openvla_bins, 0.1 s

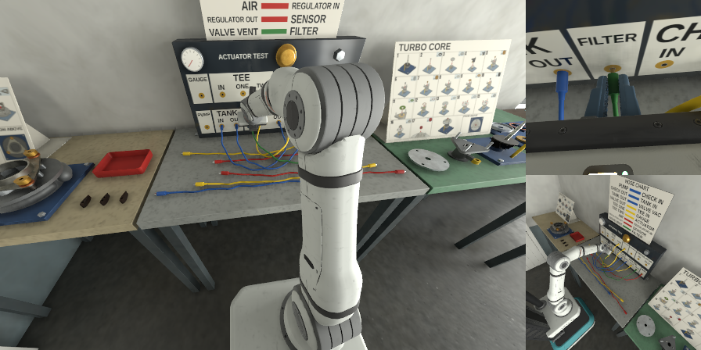R -52 -220 774, -11 -2 99, 99 -10 11, 13. Base. Camera 1278, 0 -72 -69

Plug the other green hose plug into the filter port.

128 126 130 128 129 128 1 128 128 128
